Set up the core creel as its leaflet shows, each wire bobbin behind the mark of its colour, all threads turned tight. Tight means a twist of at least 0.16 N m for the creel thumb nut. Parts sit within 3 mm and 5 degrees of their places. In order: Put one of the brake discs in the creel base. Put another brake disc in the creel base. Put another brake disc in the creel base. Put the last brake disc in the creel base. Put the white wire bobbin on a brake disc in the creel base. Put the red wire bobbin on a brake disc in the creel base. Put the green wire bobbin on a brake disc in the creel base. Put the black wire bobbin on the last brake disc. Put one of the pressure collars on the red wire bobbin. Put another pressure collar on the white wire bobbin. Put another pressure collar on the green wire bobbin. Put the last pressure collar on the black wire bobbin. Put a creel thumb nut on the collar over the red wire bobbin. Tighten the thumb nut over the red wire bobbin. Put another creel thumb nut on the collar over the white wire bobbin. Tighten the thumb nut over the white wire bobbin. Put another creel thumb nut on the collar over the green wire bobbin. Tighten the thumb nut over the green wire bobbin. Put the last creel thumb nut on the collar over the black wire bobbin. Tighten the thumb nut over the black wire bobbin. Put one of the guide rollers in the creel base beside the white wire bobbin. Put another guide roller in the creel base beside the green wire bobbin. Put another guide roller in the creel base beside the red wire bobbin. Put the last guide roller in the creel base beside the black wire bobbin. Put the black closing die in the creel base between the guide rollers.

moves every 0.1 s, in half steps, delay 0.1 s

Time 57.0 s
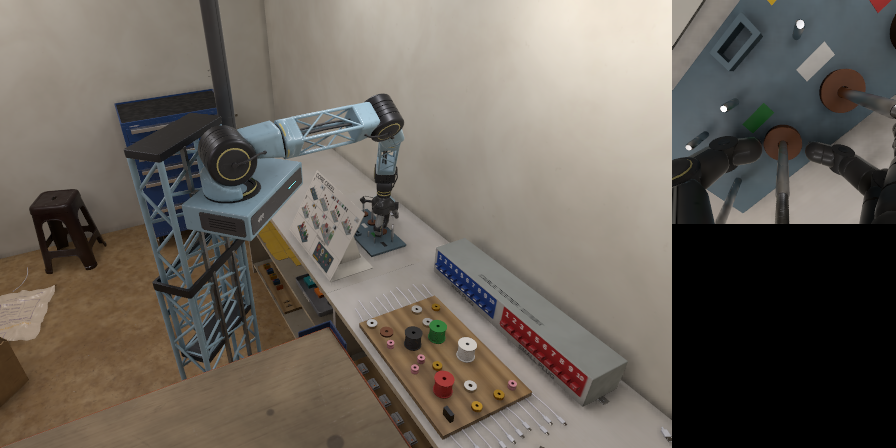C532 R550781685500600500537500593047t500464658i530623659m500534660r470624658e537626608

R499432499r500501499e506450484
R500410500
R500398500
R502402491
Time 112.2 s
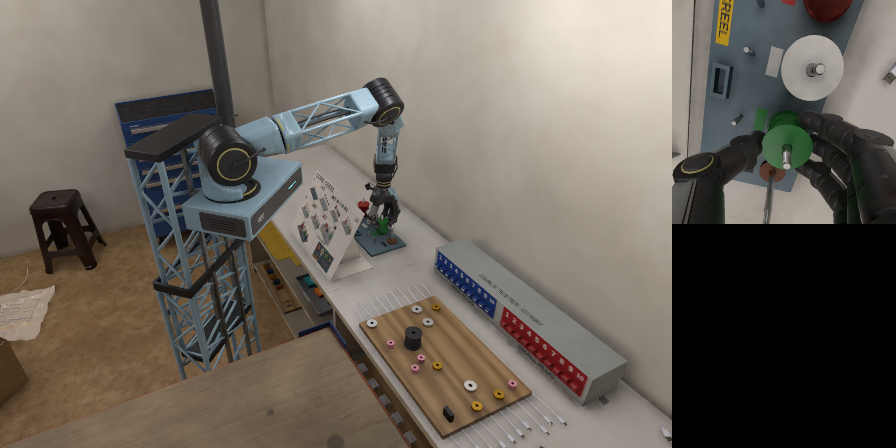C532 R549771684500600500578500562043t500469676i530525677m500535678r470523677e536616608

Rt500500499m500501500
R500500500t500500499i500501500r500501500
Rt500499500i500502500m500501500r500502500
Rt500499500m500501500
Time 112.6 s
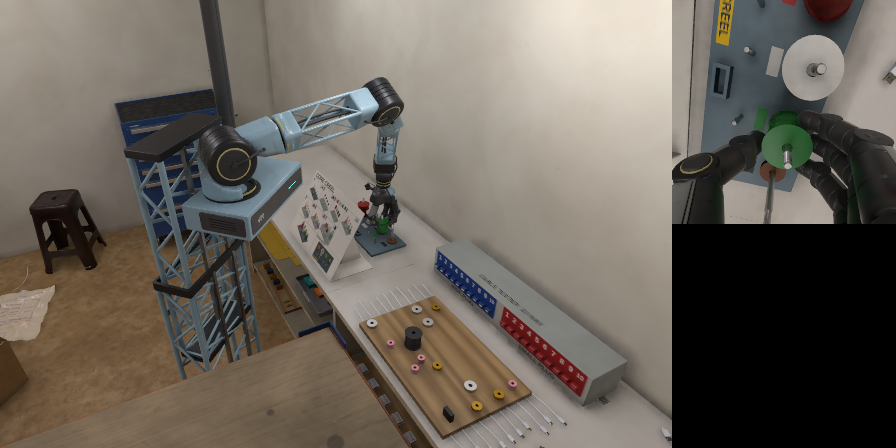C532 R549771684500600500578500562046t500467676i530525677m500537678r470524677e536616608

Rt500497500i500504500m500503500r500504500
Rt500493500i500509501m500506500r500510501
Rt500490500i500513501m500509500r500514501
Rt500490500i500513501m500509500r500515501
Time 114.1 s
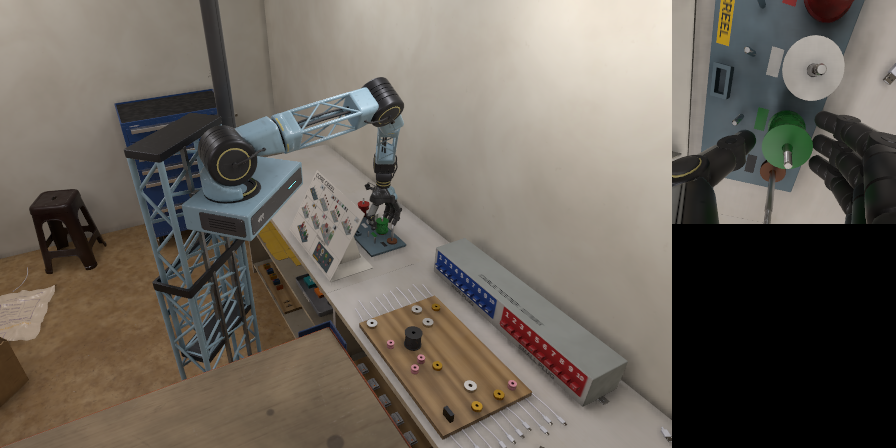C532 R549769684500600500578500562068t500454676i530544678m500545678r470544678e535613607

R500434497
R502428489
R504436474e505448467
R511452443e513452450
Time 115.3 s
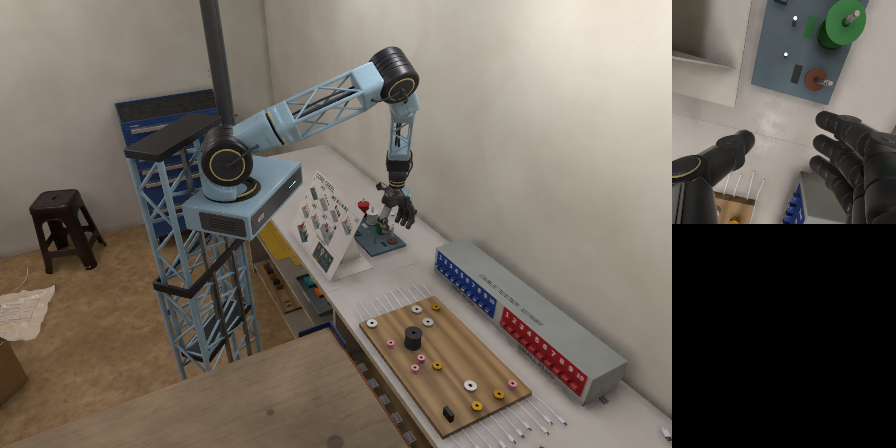C532 R558749636500600501578499562069t500453676i530545678m500545678r470544678e541585570

R513498367e502476413
R512500366e499478414
R512500366e496480414
R509500369e493482414
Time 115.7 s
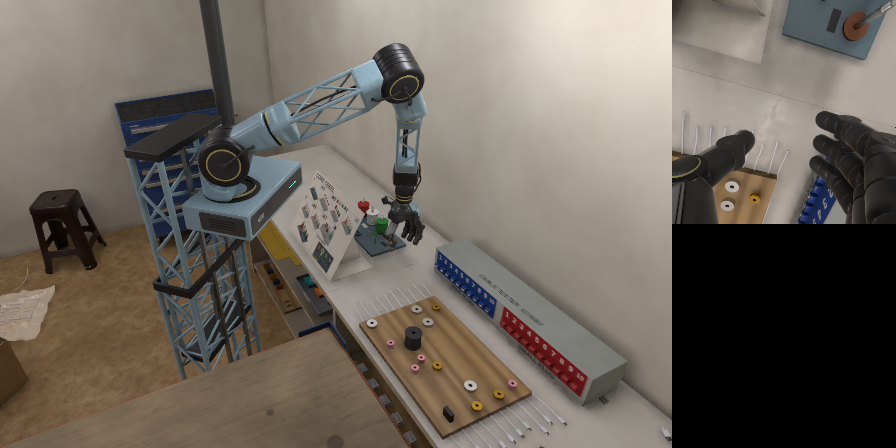C532 R561749608500600501578499562069t500453676i530545678m500545678r470544678e541579552

R506500366e492484413
R503498367e488484411
R503498367m500499500e485486409
R499500368e482490409
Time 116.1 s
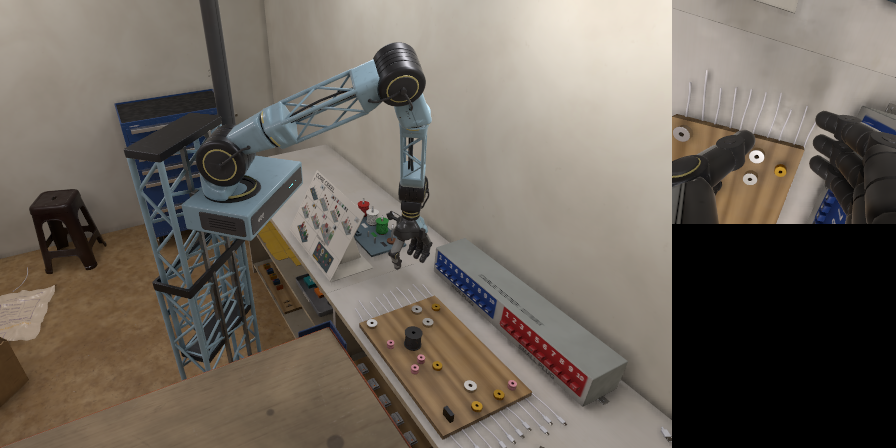C532 R562749580500600500578500562069t500453676i530545678m500545678r470544678e538576533

R499500368e477492408
R496500366e473494407
R495500367e470494404
R492502367500498500500e467498404
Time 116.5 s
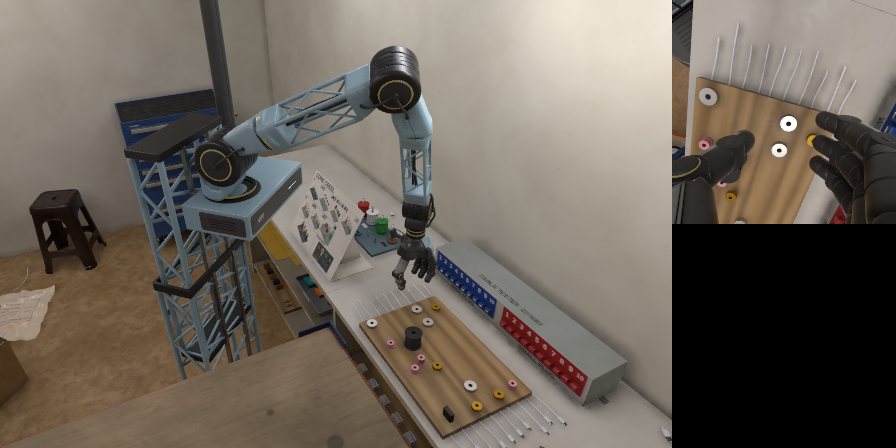C532 R562749552500600500578500562068t500453676i530545678m500545678r470544678e533574513

R489508370e465504407
R487520379e469514417
R489532394e479526430
R494544425e497536458
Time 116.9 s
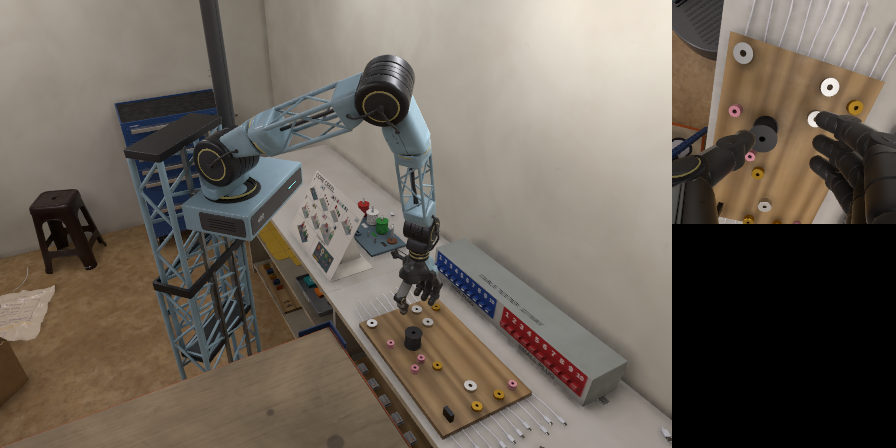C532 R560752525500600500578500563068t500453676i530545678m500545678r470544678e527577495

R497552458e513542485
R499544483e519534503
R500530497e516522512
R500514500e511508512
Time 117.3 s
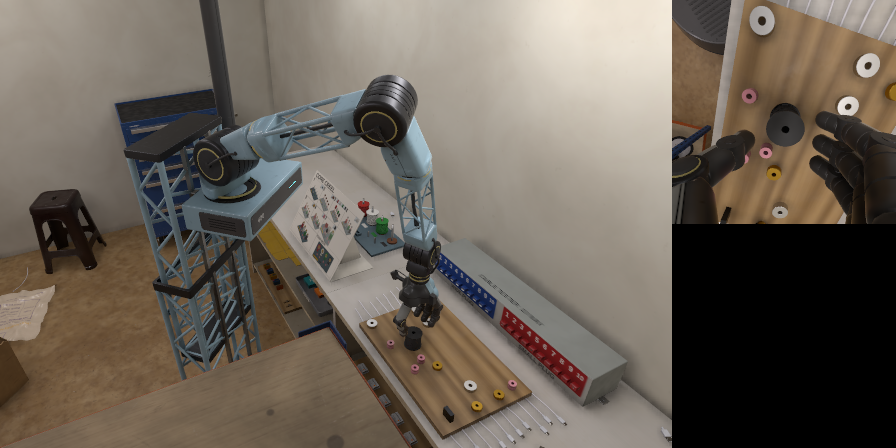C532 R559762517500600500578500563068t500453676i530545678m500545678r470544678e529584492

Re506502508
hold
hold
hold
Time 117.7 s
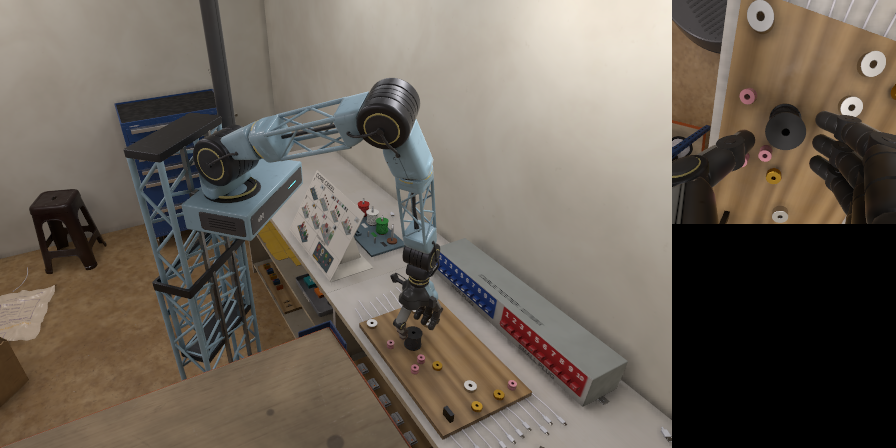C532 R559763517500600500578500563068t500453676i530545678m500545678r470544678e530585493

hold
R500508503
R500518503
R500532503
R501540501
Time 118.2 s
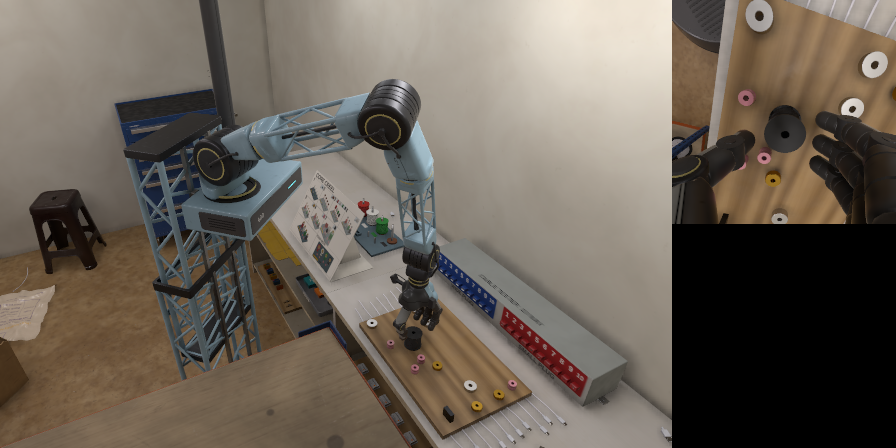C532 R559765518500600500578500563068t500453676i530545678m500545678r470544678e532588495

R500534500
R500522500
hold
hold
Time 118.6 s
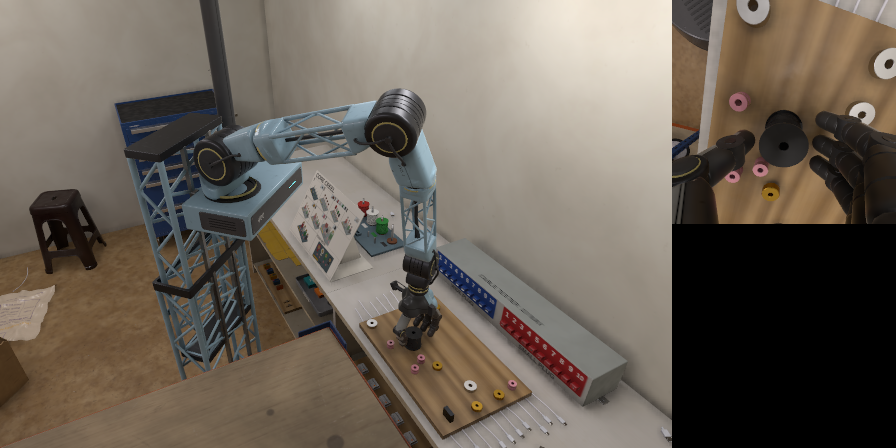C532 R559772518500600500578500563068t500453676i530545678m500545678r470544678e534592497

hold
Rt500502500i500498500m500498500r500498500
Rt500505500i500495500m500495500r500495500
Rt500509500i500492500m500491500r500492500
Rt500511500i500490500m500489500r500490500
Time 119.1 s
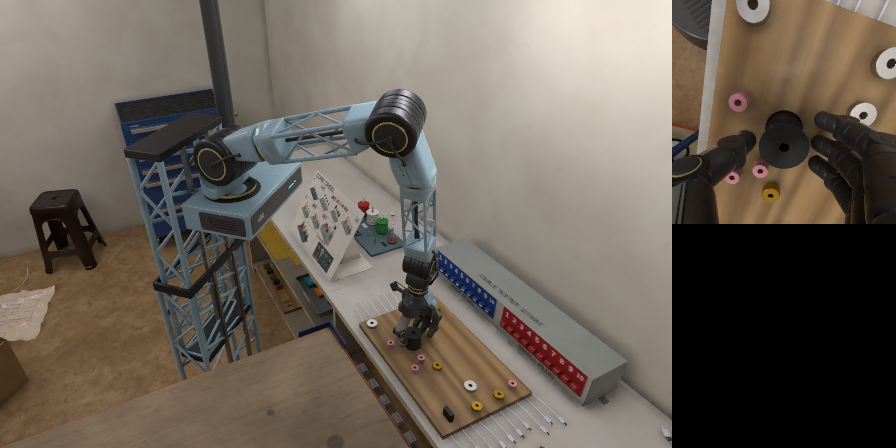C532 R559772518500600500578500563060t500457676i530541678m500540678r470540678e534592497

Rt500512500i500489500m500489500r500489500
Rt500504500i500498500m500498500r500498500
Rt500503499i500500499m500499499r500500499
Rt500506498i500499500m500496499r500499500
R500502500t500511497i500496499m500493498r500496499
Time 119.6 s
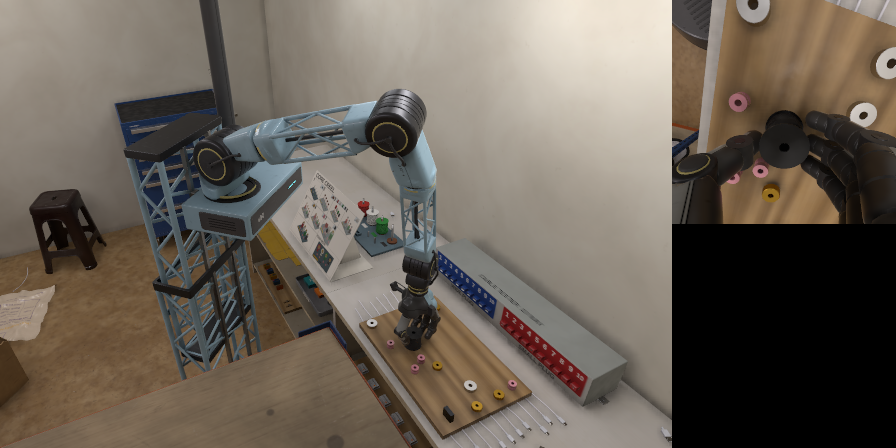C532 R559772518500600500578500563047t500465676i530534677m500534678r470533677e534592497

Re498502496
R500500500t500510497i500495499m500490498r500495499
Rt500509498
Rm500489498
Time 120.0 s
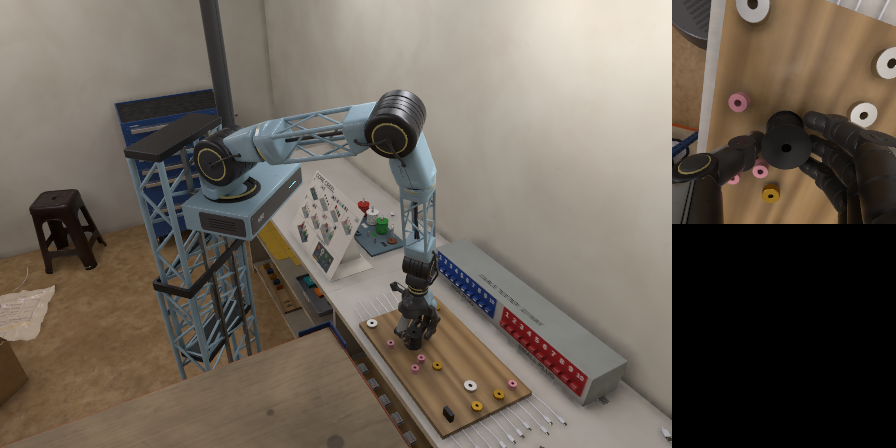C532 R559772518500600500578500563044t500468675i530529677m500535678r470529677e534592497

Rt500509498i500498500m500488498r500498500
hold
R500498500
R500490500
R500478500
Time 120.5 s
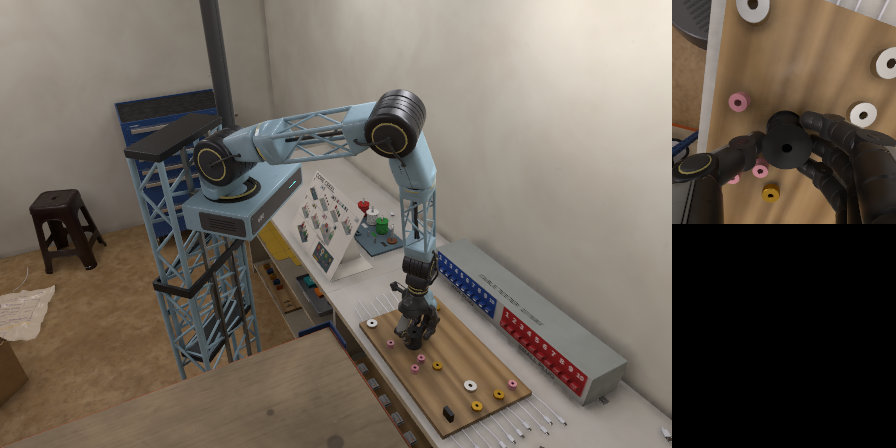C532 R559771518500600500578500563044t500469675i530526677m500536679r470526677e534591496

R499456501t500509498i500499500m500486497r500499500
R499432507
R500406521e459426485
R501392538e456418493
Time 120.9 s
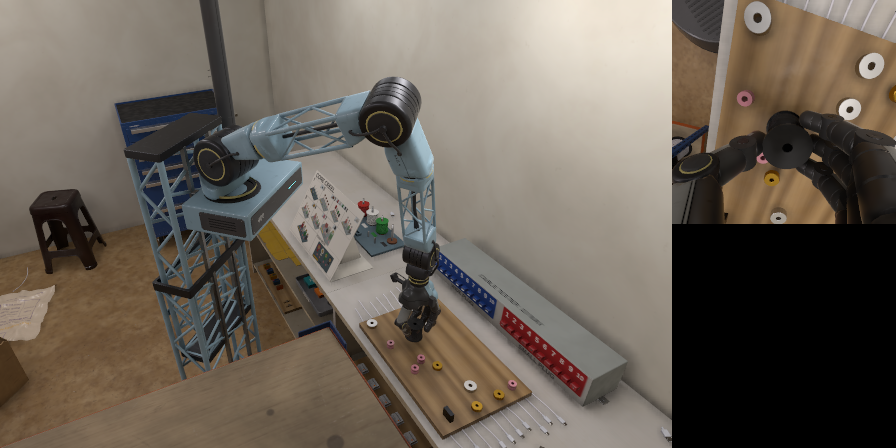C532 R559758519500600500578500563043t500469675i530526677m500536679r470525676e528580495

R500396567e467422519
R499414595e483434544
R499440619e504456568
R499464630e519474584
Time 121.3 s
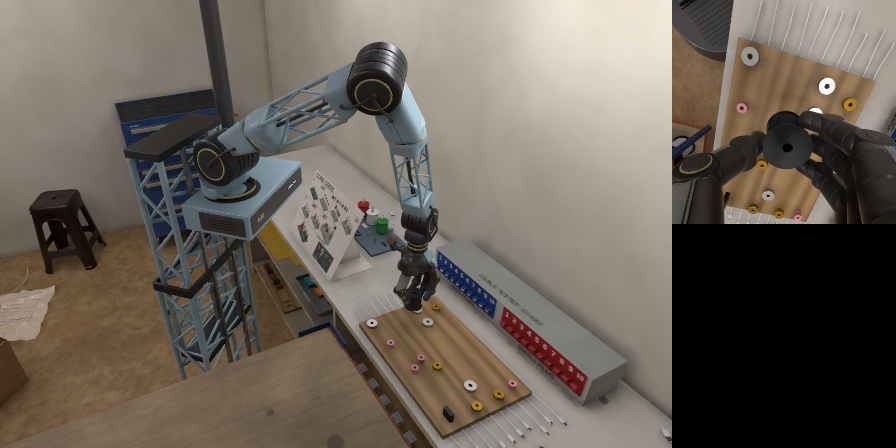C532 R559740537501600500578500563043t500469675i530526677m500536679r470525676e525566504

R500484636500502500500e530492593
R498494638e533502596
R498498638e531508594
R500498636501500501500e527510593
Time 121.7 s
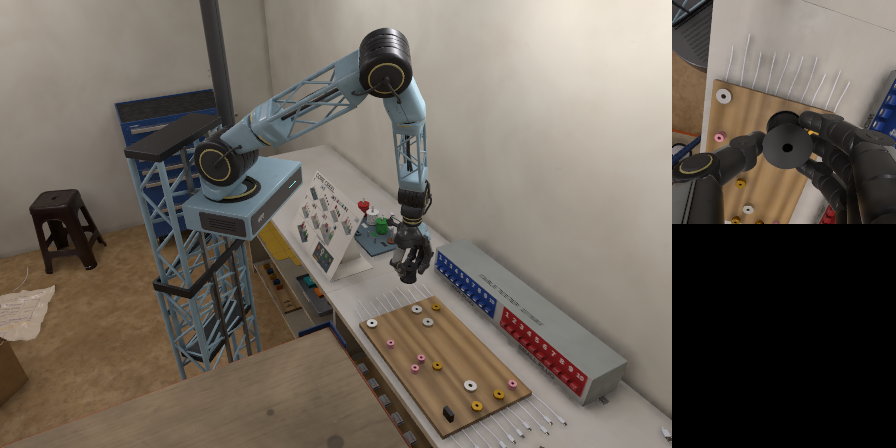C532 R559738566501600500578500562043t500469675i530526677m500536679r470525676e531565524

R500498636e523514592
R498498638e521516591
R498498638e518520588
R500498636e515522588
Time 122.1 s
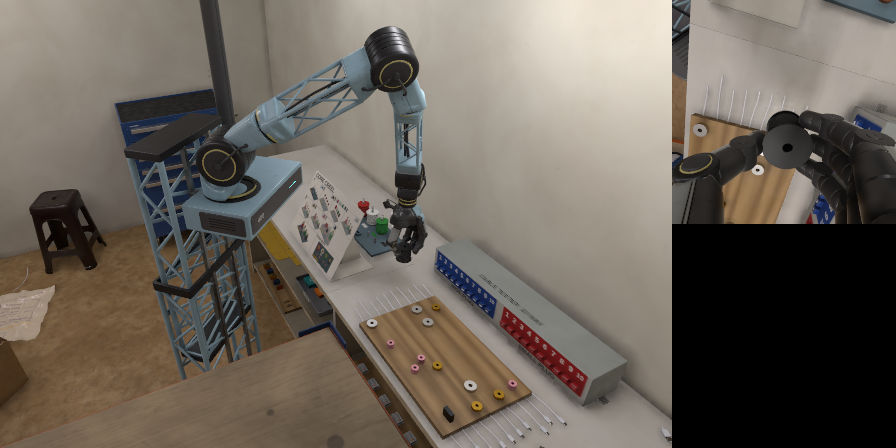C532 R559738595500600500578500562043t500469675i530526677m500536679r470525676e536569543

R500498636e512526586
R500498636i500499500m500485497e511528584
R498498638501502499500e508530585
R500498636e507534586
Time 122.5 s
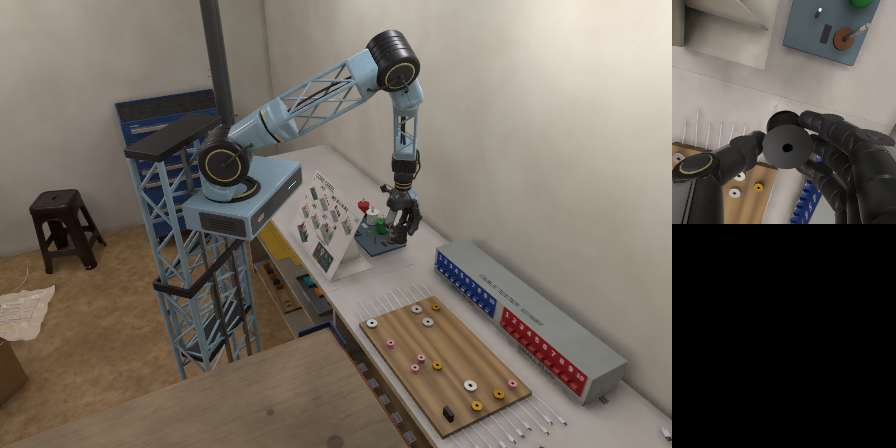C532 R559738624500600500579500562043t500469675i530525677m500536679r470525676e538575561

R500500636e504538586
R500504636e502544588
R499512628e501548584
R498518613e499552579
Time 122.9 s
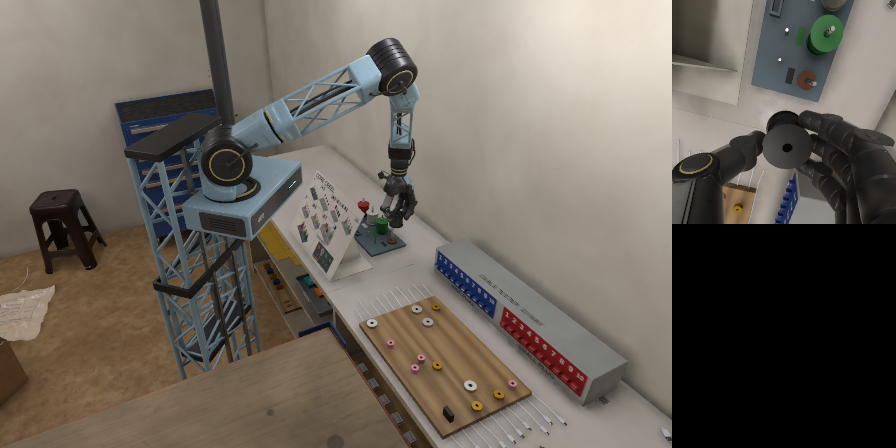C532 R559740653500600500579500561043t500469675i530525677m500536679r470525676e539584579

R499530582
R499536552501500499500
R500534524
R500526506
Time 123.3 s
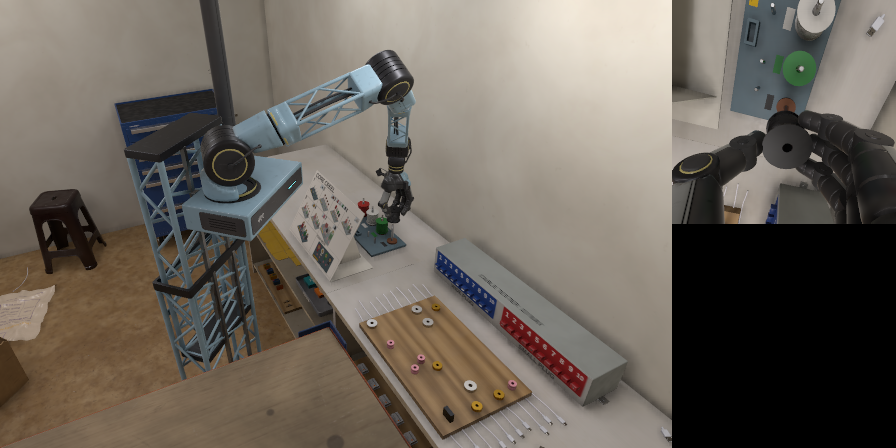C532 R558747666500600500579500561043t500469675i530525677m500536679r470525676e539593589

R501514499
hold
hold
hold
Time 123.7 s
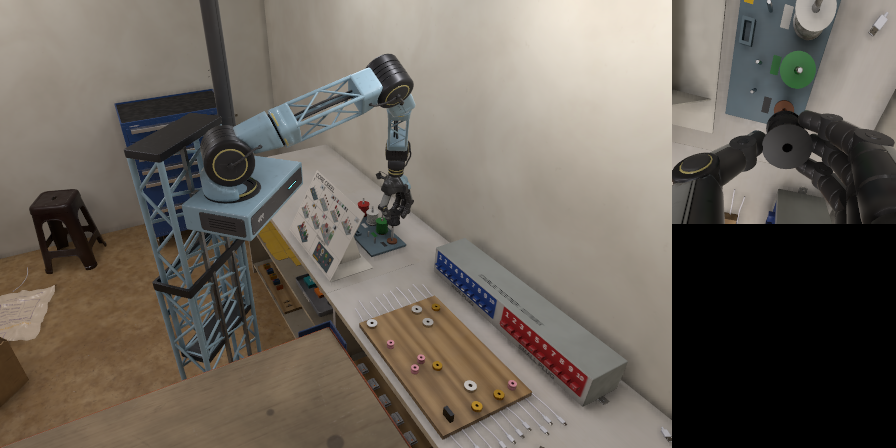C532 R559749666500600500579500561043t500469675i530525677m500536679r470525676e539594590

R497504497
R494510498
R494516498
R499522499
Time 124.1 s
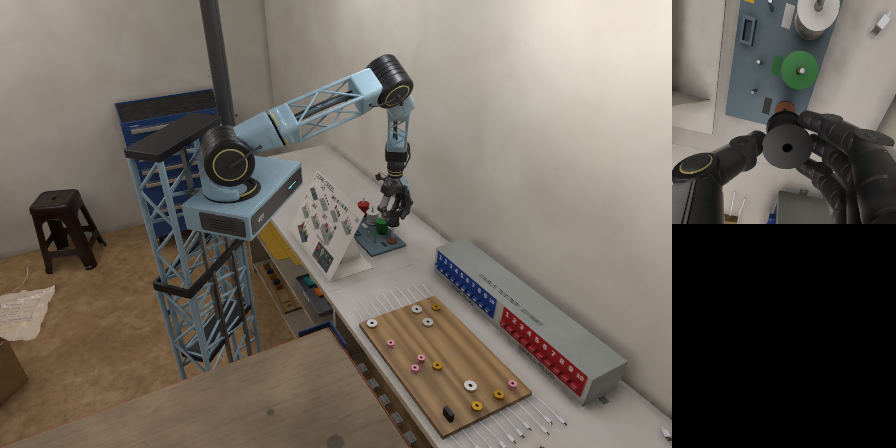C532 R558751665500600500579500561043t500469675i530525677m500536679r470525676e539595591

R501532499
R501540499e507534507
R499548499
R499554499t500508498m500484496r500499500
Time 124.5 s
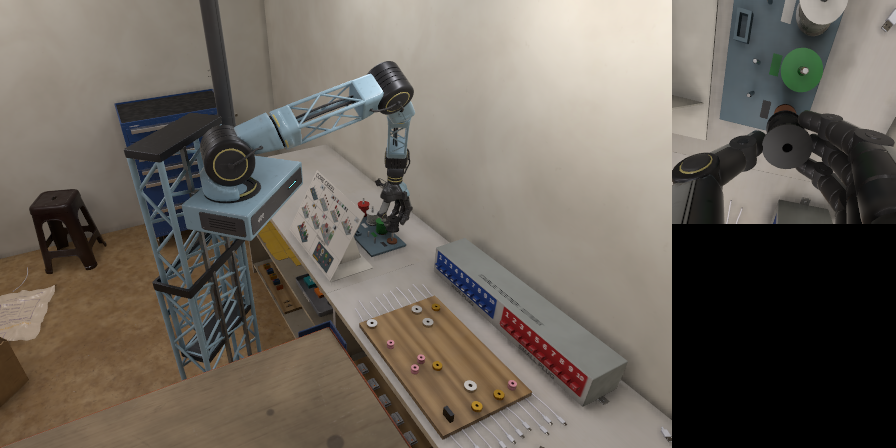C532 R558759665500600500579500561043t500469675i530525677m500536679r470525676e540602592

R499554499
R497548500
R499534499
R500518500
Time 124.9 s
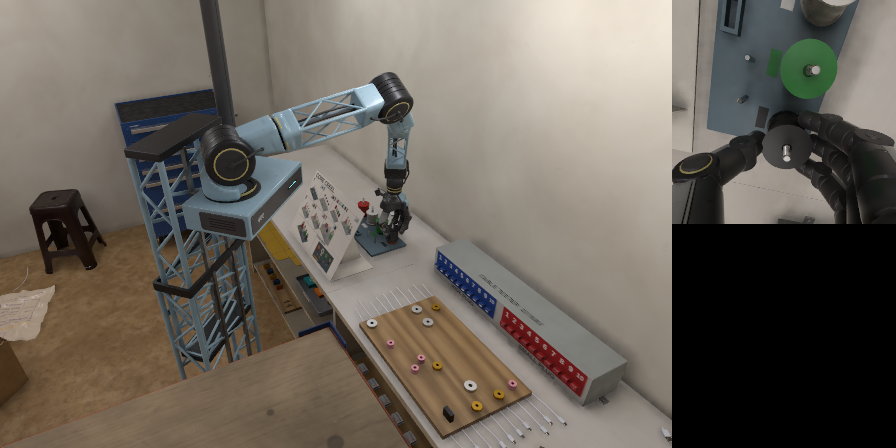C532 R558770665500600500579500561043t500468675i530525677m500535678r470524676e541610596

hold
R499502499t500507499m500488498
Rt500502499m500496499
R499500499499500501500t500499500m500501500
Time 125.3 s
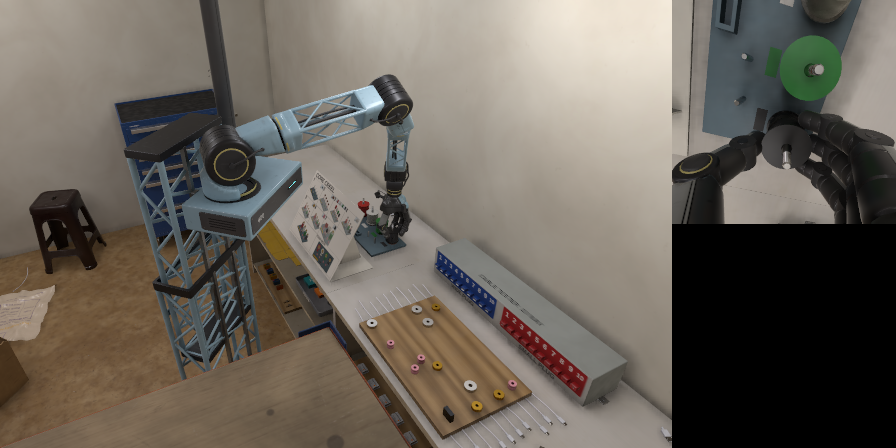C532 R558771665501600501579499561044t500468676i530525677m500535678r470524676e540610596

Ri500501500r500501500
Ri500502500m500501500r500502500
Rt500499500
Rt500497500i500504500m500503500r500504500
Rt500492500i500510501m500506500r500510501
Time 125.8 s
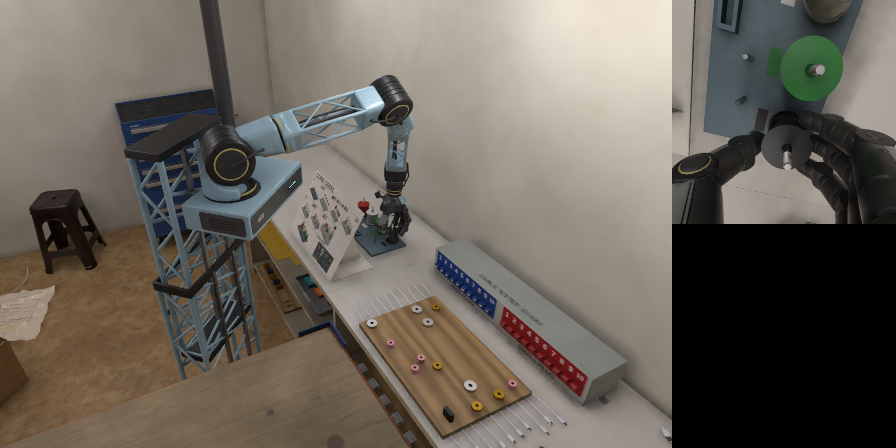C532 R558771665500600500579500561048t500466676i530526677m500538679r470526676e541611596

Rt500490500i500513501m500509500r500514501
Rt500490500i500513501r500513501
Rm500504500r500509501
Ri500505500m500500499
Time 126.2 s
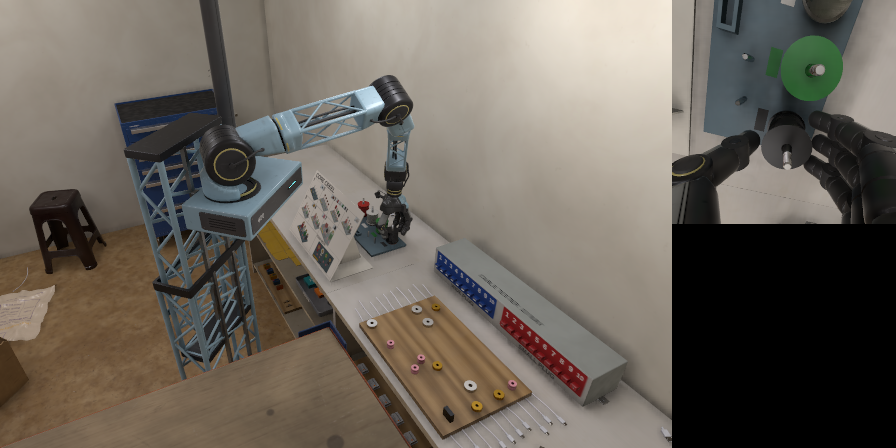C532 R558771665500600500579500561066t500457676i530540678m500546679r470540678e541611596

Rm500498499
Rm500498500
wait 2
R500490500t500498500i500502500m500501500r500502500
R500476500
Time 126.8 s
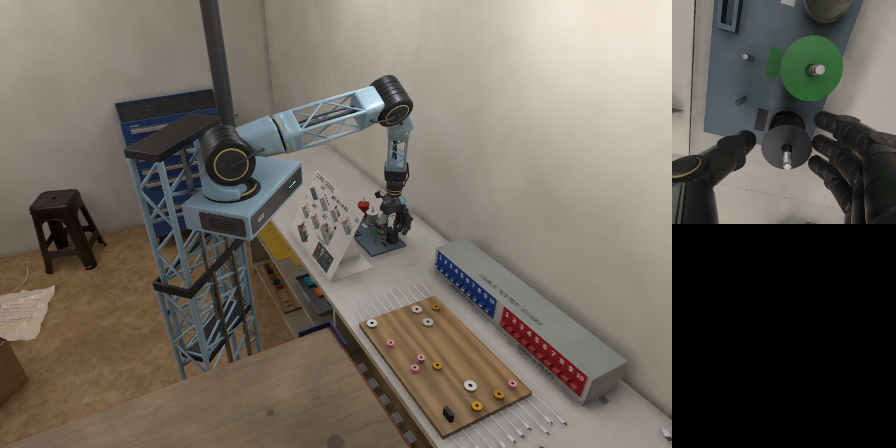C532 R558771665500600500579500561066t500454676i530543678m500544678r470543678e541610596

R500456500e499468486
R500440497e499456480
R504428493e497446476
R502430486e497444470
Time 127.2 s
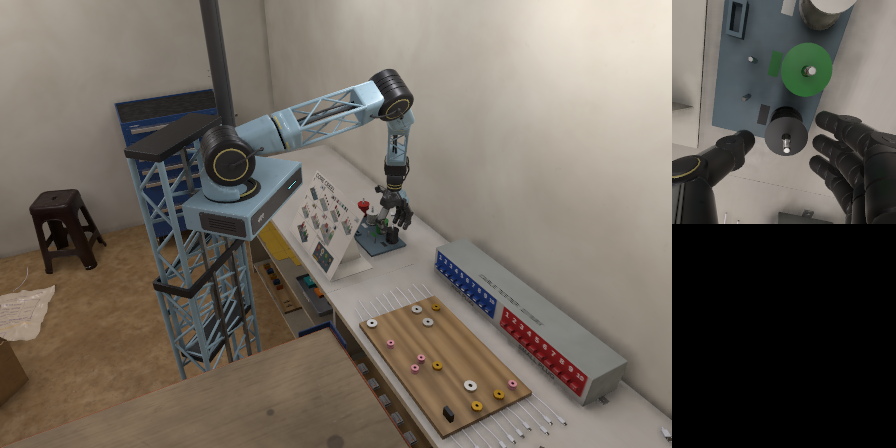C532 R558761665500600500579500561069t500453676i530545678m500545678r470544678e540601592

R505446470e499452465
R509466454e503464460
R509484457e504478469
R505494470e504490477
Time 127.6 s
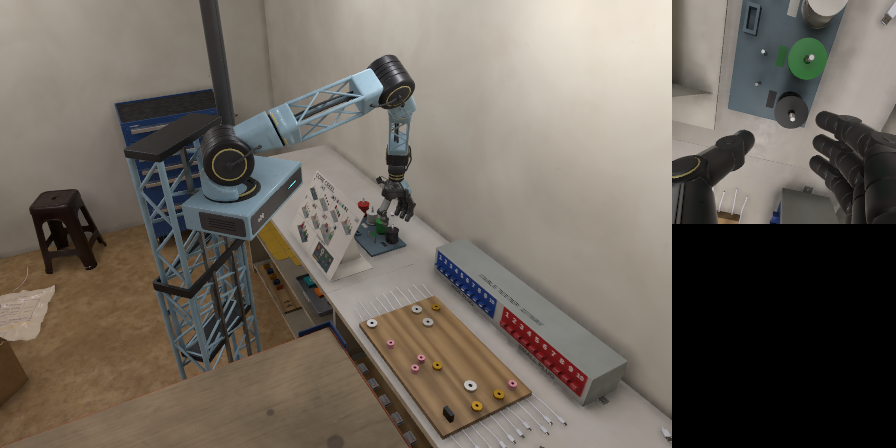C532 R559751658500600500579500561069t500453676i530545678m500545678r470545678e540593585

R501498487e502498489
Re501500496
hold
hold
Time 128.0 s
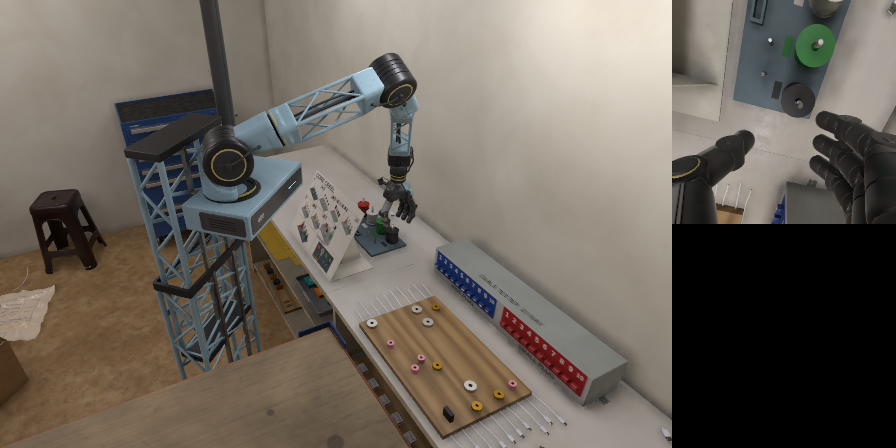C532 R560750656500600500579500561069t500453676i530545678m500545678r470545678e540593584

Ri500501501r500501500
Rt500493503i500513502m500507502r500511501
Rt500478505i500535501m500521504r500534501
Rt500464502i500554493m500535501r500564488
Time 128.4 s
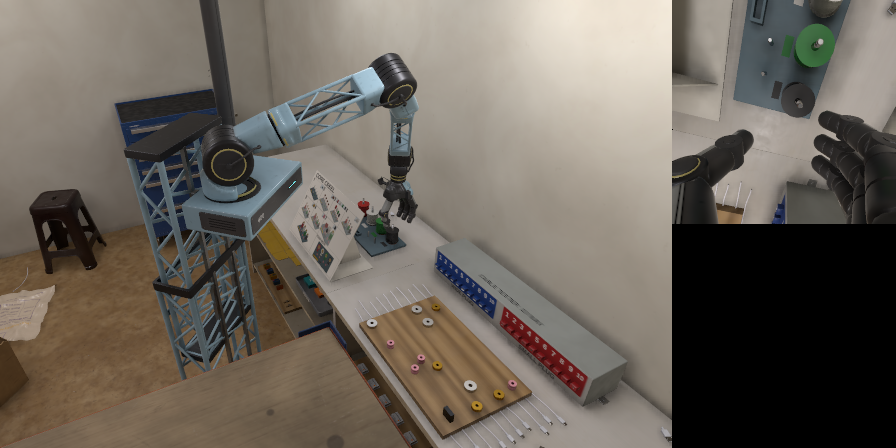C532 R560750656500600500579500561085t500445679i530560680m500554681r470558680e541593584

Rt500463498i500555484m500536498r500557485
Rt500475496i500540482m500525496r500538483
Rr500521486
Rt500494498i500511492r500512490
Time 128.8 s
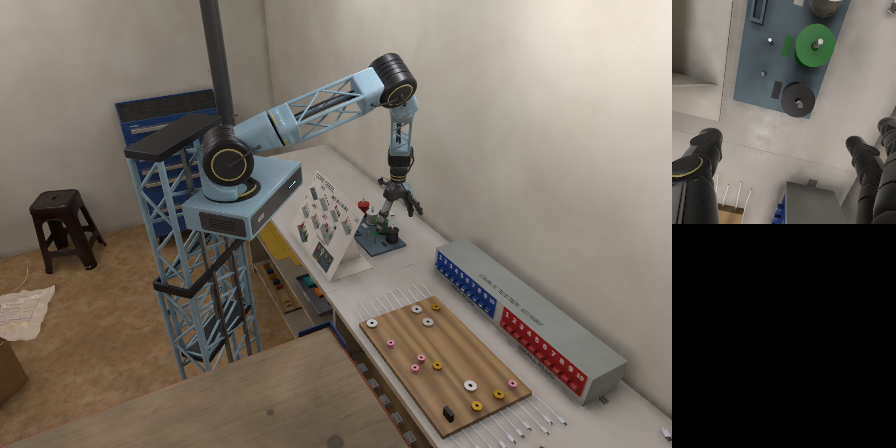C532 R560750656500600500579500561152t500411677i530617663m500590678r470618663e541593584

Ri500508494r500507494
R500500497t500500499m500499500
R501498490t500505500m500495500
R504496480t500508500m500492500
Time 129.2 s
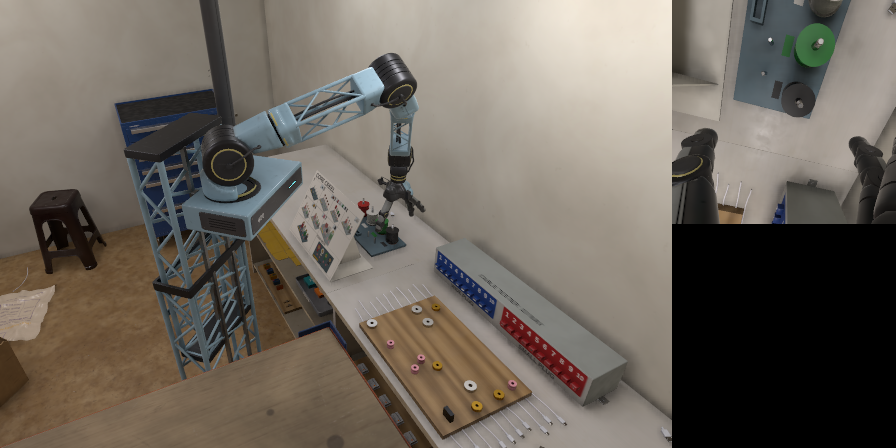C532 R560750655500600500579500561152t500410676i530625657m500588678r470624657e541592583

R508492461t500509500m500490500
R511490443t500510499m500490499
R514486421t500509499m500490499
R515484404t500507500m500490500e504470429
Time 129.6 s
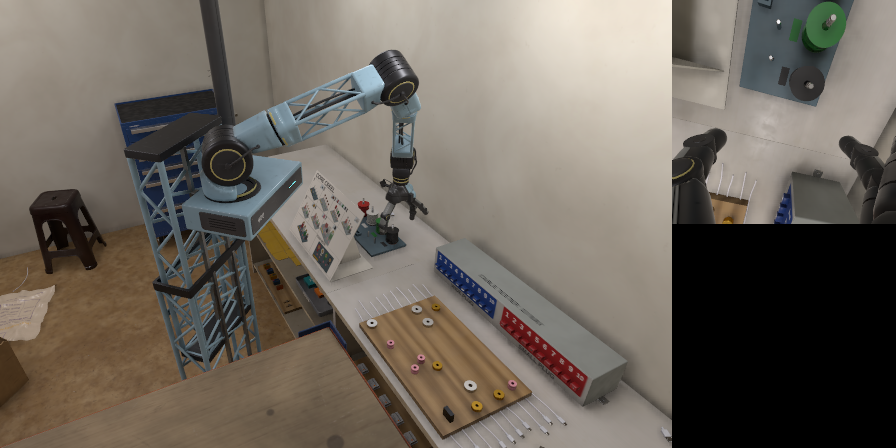C532 R562748644500600500579500561129t500422676i530625657m500575678r470624657e541588576

R518482393t500506500m500490500e504468418
R519484386t500506500m500489500e502470413
R518482383t500507499m500489500e498468415
R517486381t500508499m500489500e495472412
